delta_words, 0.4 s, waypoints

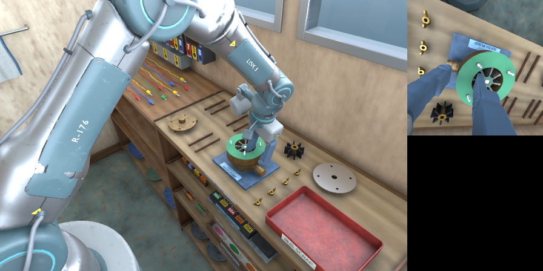R 100 573 617, -14 97 20, -57 -24 79, 44. Base. Camera 676, -5 64 77, 100 8 0

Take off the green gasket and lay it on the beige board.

R right 1 down 2 near 1 tipaway 0 close 20 B500500500
